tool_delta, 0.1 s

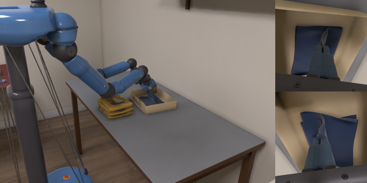R 116 677 1562, 35 90 25, -86 42 -30, 2. L 58 668 1670, 43 90 6, 84 -42 35, 2. Base. Camera 1553, 0 38 92, 100 -1 0

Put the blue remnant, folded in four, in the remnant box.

R500515508495500501503 L502483510506500500498 B500500500
